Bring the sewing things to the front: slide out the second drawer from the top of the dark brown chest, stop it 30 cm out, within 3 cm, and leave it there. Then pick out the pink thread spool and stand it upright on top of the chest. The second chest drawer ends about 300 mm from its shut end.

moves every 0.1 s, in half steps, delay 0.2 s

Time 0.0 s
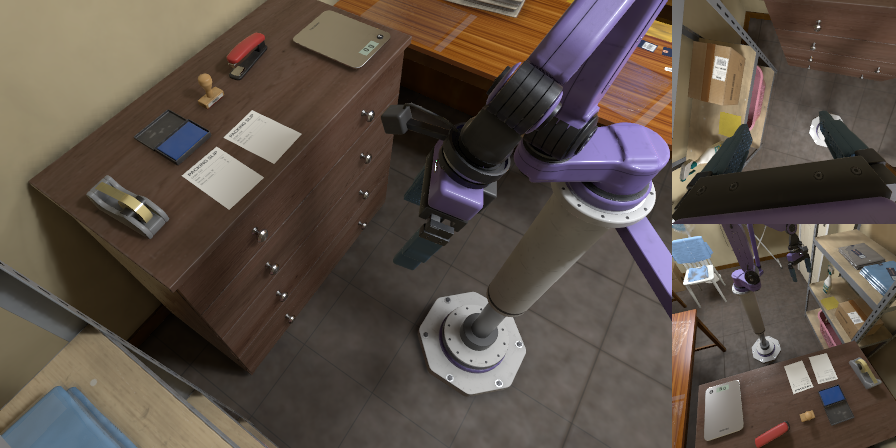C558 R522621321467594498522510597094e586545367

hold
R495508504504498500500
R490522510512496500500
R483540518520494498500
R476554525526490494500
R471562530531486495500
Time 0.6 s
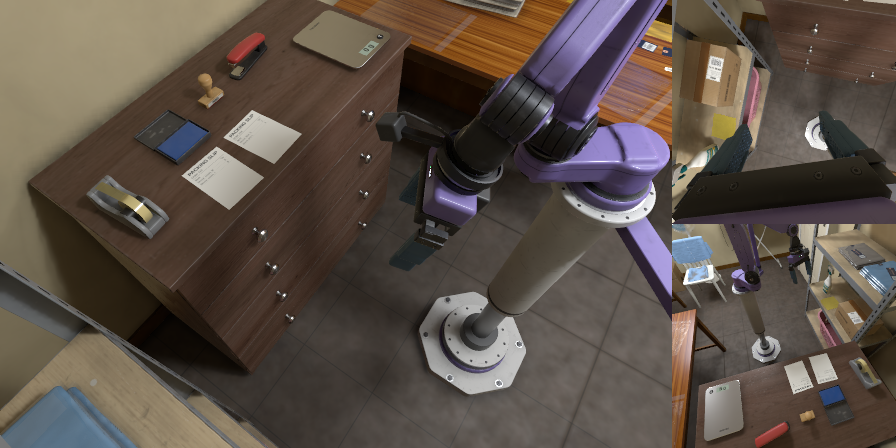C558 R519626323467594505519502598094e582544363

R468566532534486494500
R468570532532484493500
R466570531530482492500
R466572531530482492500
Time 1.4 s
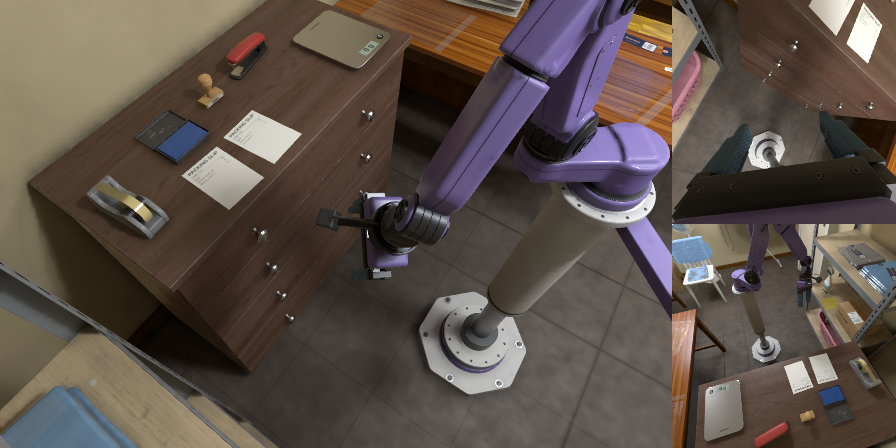C558 R504659337471587540491456589094e551554339

R459588532519476490500
R459588532515476490500
R459590532513476489500
R458590529510476490500
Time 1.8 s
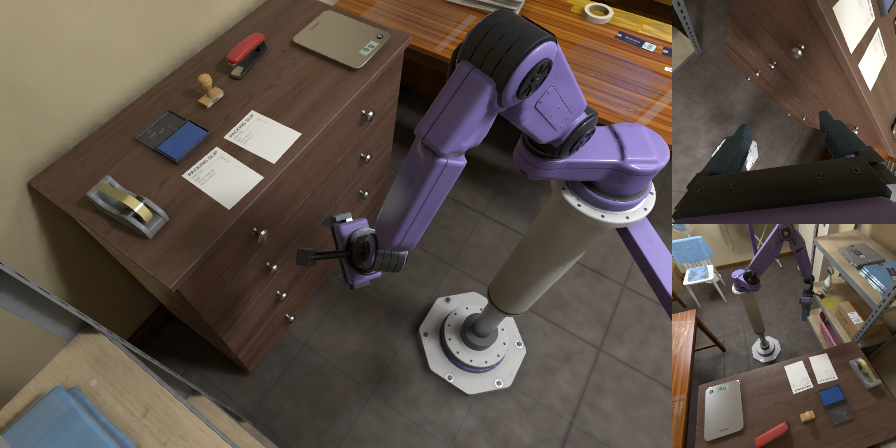C558 R495678344470582548471444578094e534570332

R458590529507476492500
R458592529504476493500
R458592529501478494500
R459592527500478496500
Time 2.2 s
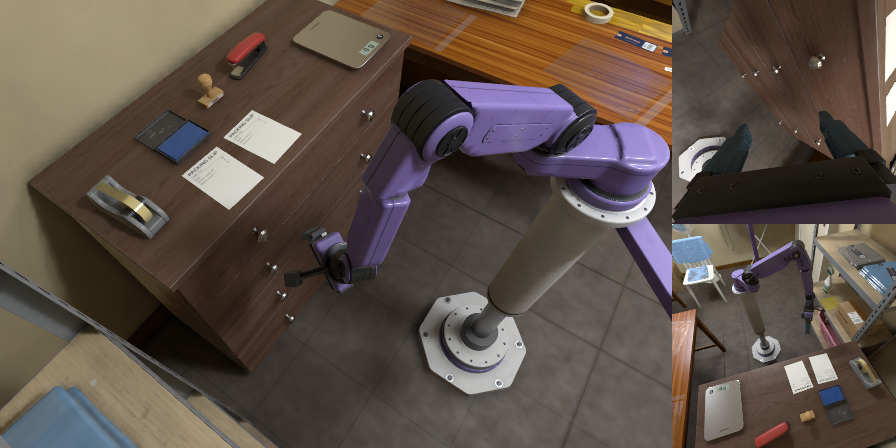C558 R485699351467581548454442567094e522589333

R457590526499478497500
R458590524498478499500
R457592526498478499500
R458590524497478501500
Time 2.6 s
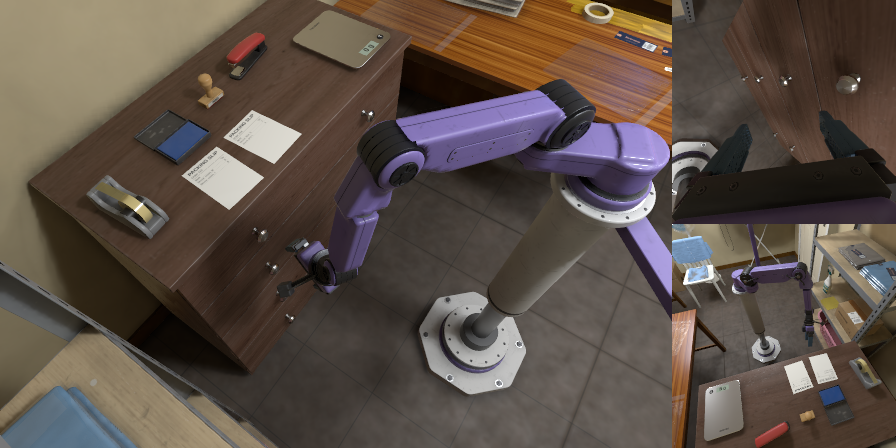C558 R476720357462582543441443558094e514608340

R459588523496478502500
R466572519497482505500
R473550514497488505500
R484528507498492503500
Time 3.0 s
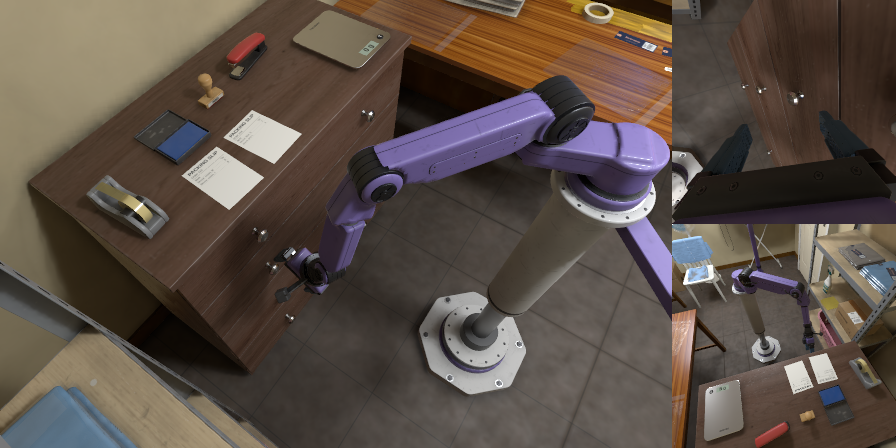C558 R467739362455582535434443549094e512628348

R495510501
hold
hold
hold
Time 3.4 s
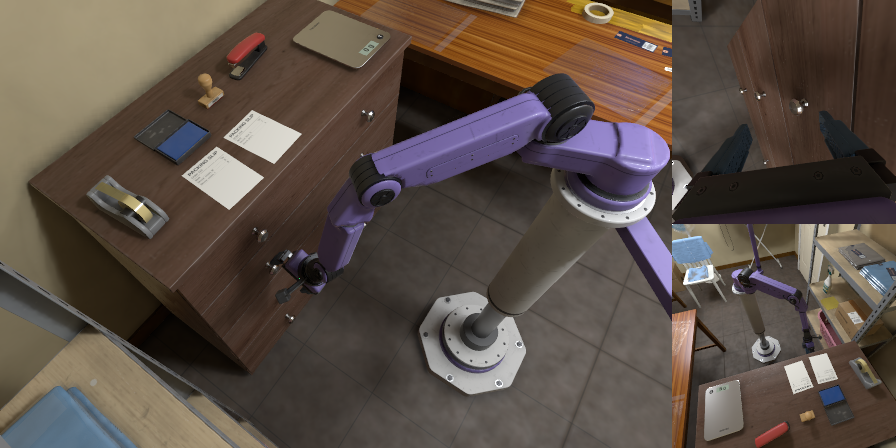C558 R465743363453582533433443547094e513633350

hold
R492514507
R483528513
R479540516
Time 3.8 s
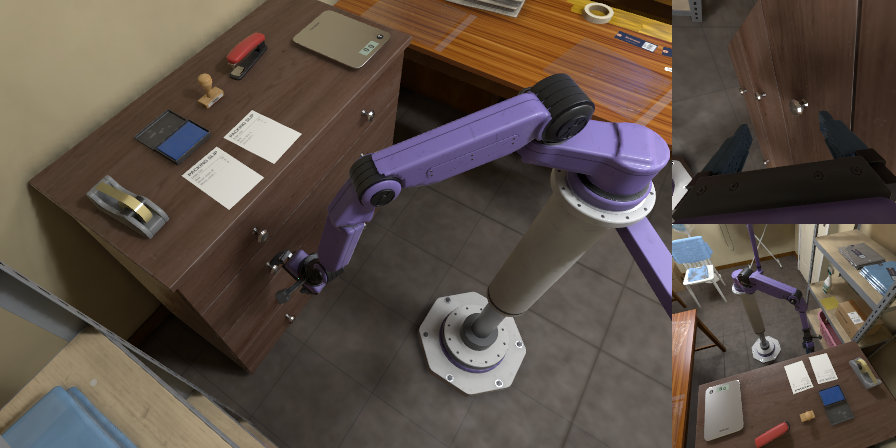C558 R465744363453582533433443547094e513634351

R477546516
R481544512
R489538507
R495532504
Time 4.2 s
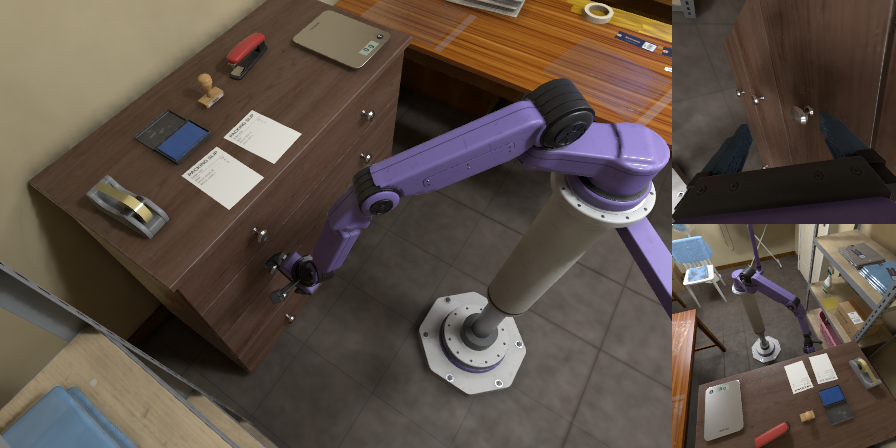C558 R460754367453582533433443547094e515646354

R500526500
R513518489
R533514475
R564516454498500496500
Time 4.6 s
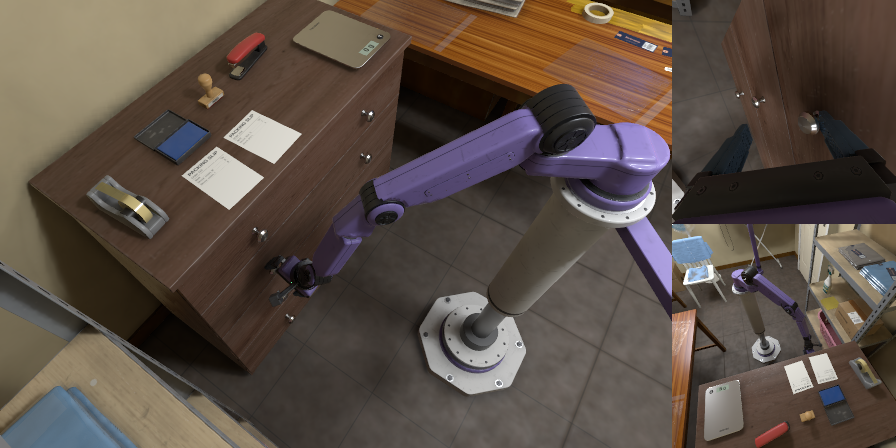C558 R459758367452581534434441547094e517652354

R592516433
R604516424
R604518424e527490433
R602516427e533494431
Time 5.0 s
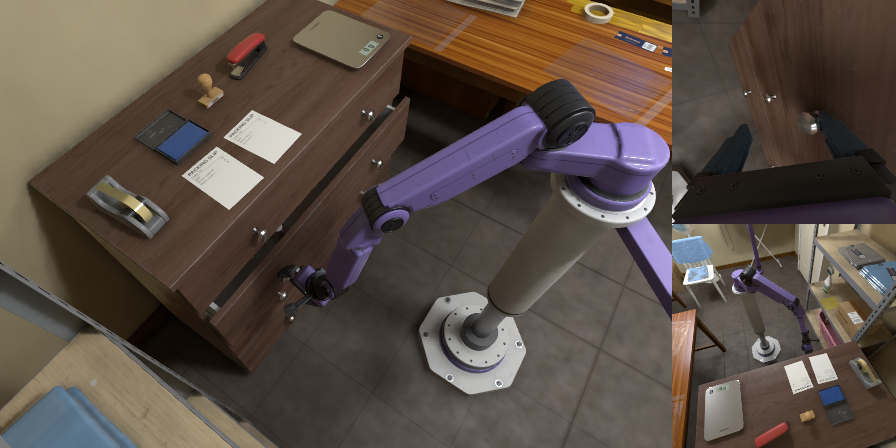C558 R472758358451580535435440547094e519648345

R602516427
R599516428
R599516428
R599516428
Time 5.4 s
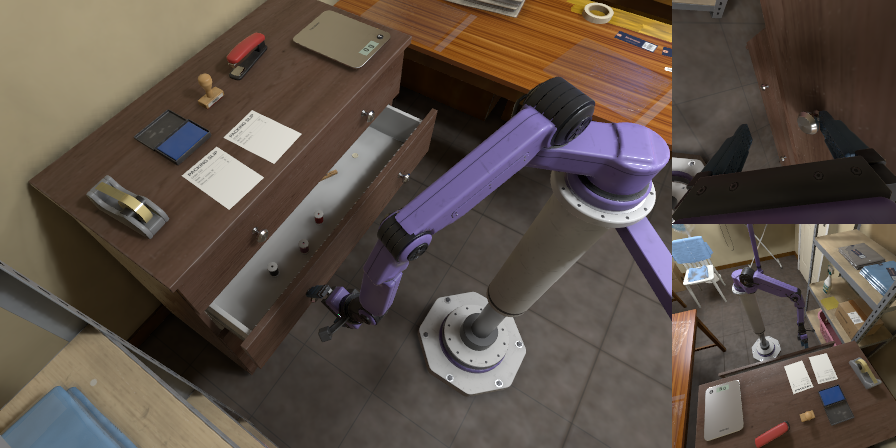C558 R491758344451579535436439547094e526646329

R599516428
R596516431
R590516437
R574516448
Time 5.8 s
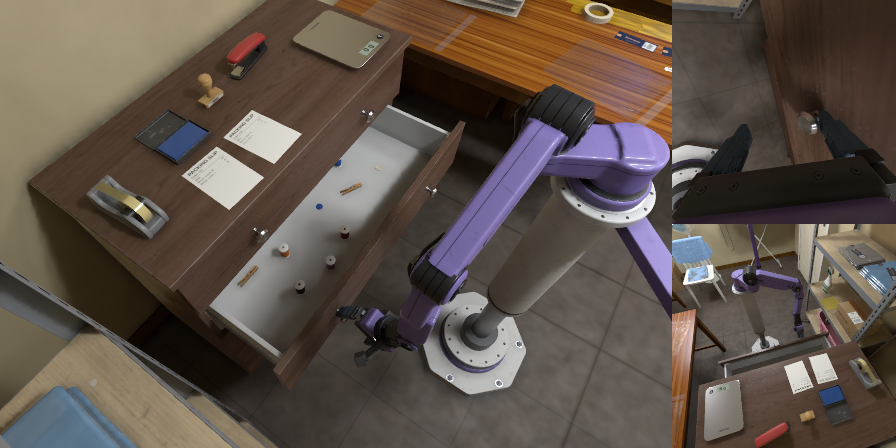C558 R510758331450579535436439547094e538646311

R554516462
R531516479
R518516489
hold
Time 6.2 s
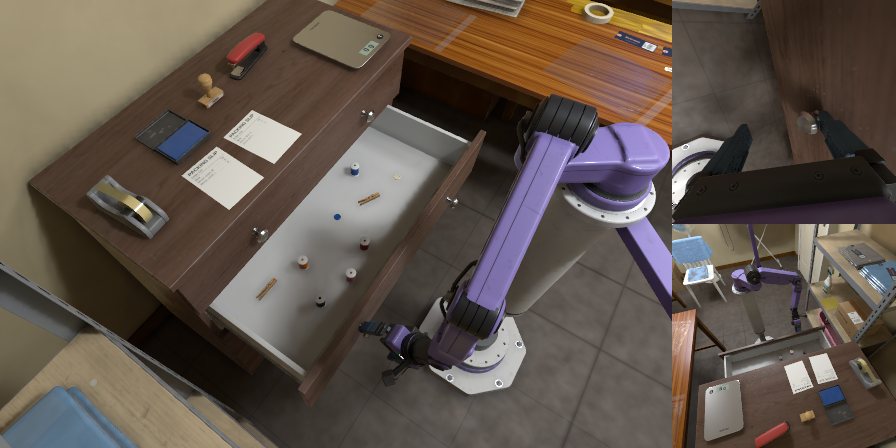C558 R520758324450579535436439546094e547646302

hold
R511494493
R511472493
R513444489498498492500
R516426488499496490500
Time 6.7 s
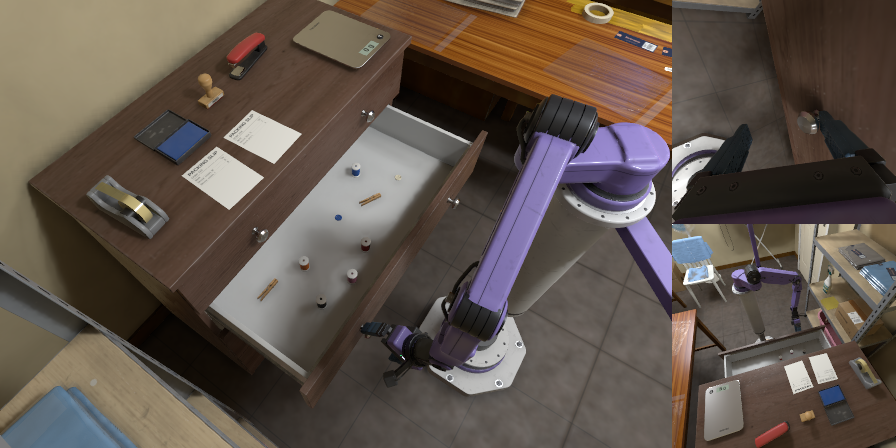C558 R521757324452581534434441547094e547642302

R515426490498490480500
R509430496497484473500
R505430499495482472500
R505428499494482471500
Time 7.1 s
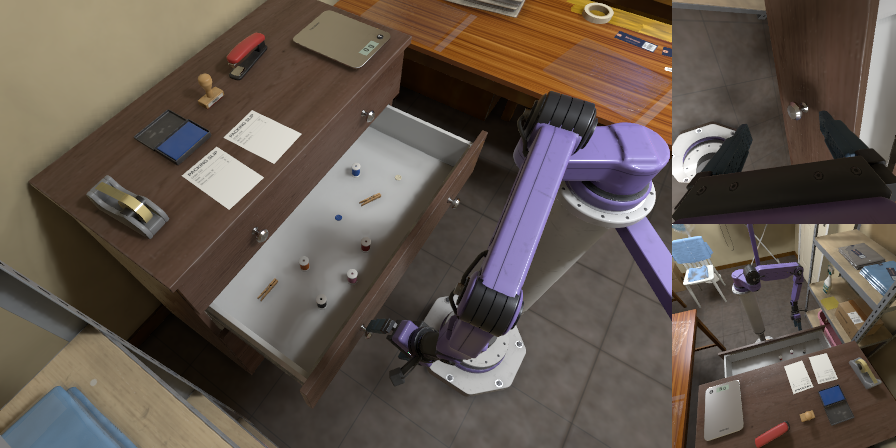C558 R524742321460587530425450543094e544623301

R503426502489480471500
R501426510486480473500
R493426528486484473500
R486434548484490472500
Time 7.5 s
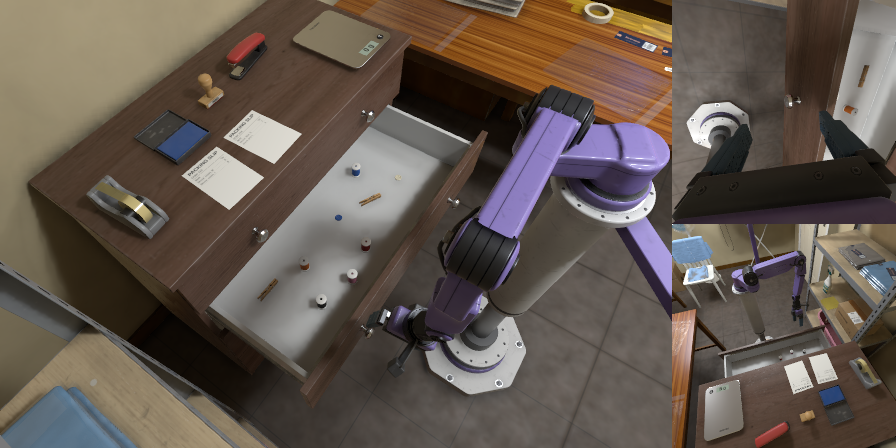C558 R525726322476595519410471533094e537601312

R479454569478496474500
R472476583476500474500
R469492589474500478500
R468502590472500484500
